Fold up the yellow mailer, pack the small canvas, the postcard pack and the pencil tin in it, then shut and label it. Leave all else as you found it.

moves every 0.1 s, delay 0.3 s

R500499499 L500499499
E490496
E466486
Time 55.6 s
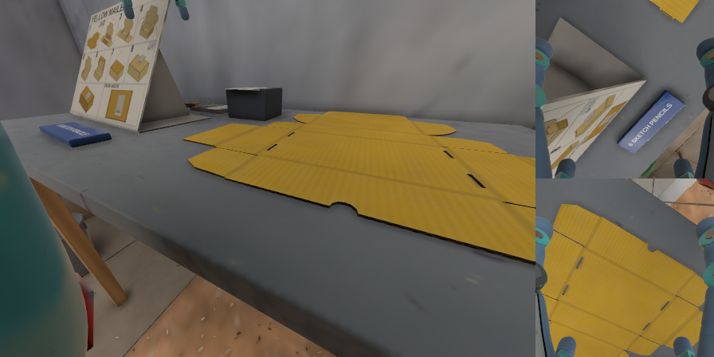C529 R532465272500600500424500565126t500427623i572500623m500572623r428500623e591424234 L449471354500600499576500434126t500573623i573500623m500427623r427500623e390446321 E541529

R499499500 E433472
E403460
E386453
E386453
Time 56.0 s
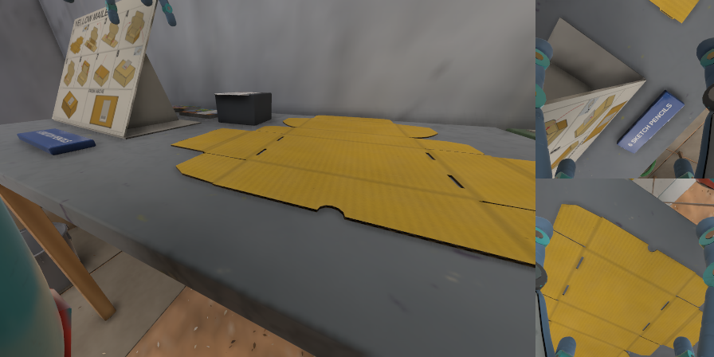C526 R526466276500600500417500556126t500427623i572500623m500572623r428500623e590425245 L434472346500600499583500444126t500573623i573500623m500427623r427500623e380447306 E534526

E404461
E437474
hold
hold
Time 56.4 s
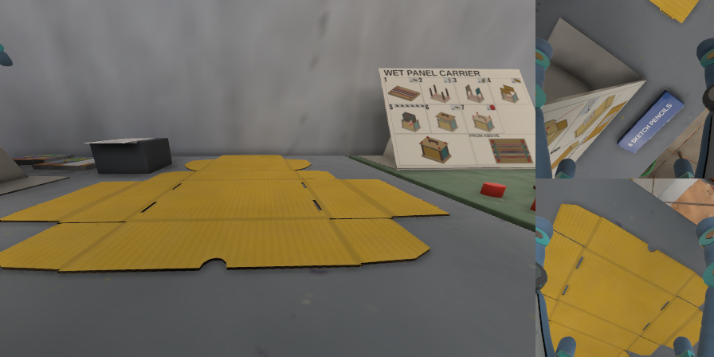C516 R505470282500600500401500516126t500427623i572500623m500572623r428500623e575429280 L391475307500600499599500484126t500573623i573500623m500427623r427500623e359451248 E509516

hold
hold
hold
hold
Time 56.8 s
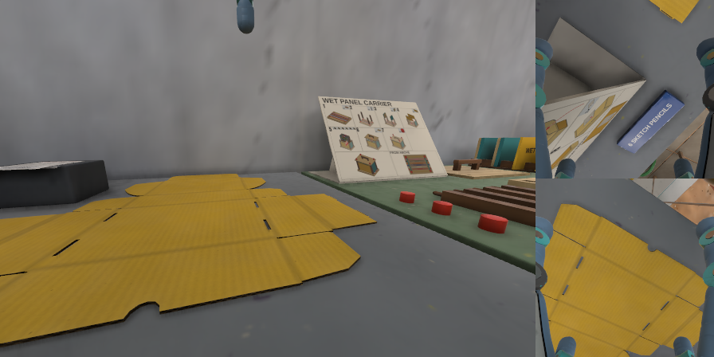C512 R496471281500600500400500500126t500427623i572500623m500572623r428500623e566431291 L380477288500600500600500500126t500573623i573500623m500427623r427500623e358452225 E500512

R500498499 L499498499
R500494499e497506505 L500494499e499498500
R500486498e493510510 L500487499e499492501
R500480499e491507510 L501481499e499486501
R500479499e492503508 L501479499e499483501
R500483499e493501506 L501482500e499483501
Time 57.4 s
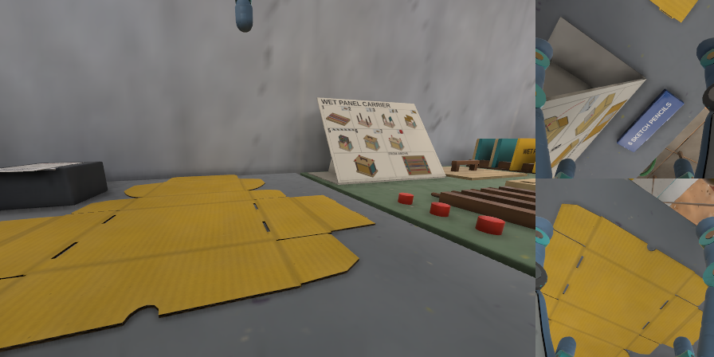C512 R496470281500600500400500500126t500427623i572500623m500572623r428500623e565435293 L380476288500600500600500500126t500573623i573500623m500427623r427500623e357453225 E500512

R500491500e494505505 L500491501e499491502
Re496508504 L500498501e499500502
hold
hold
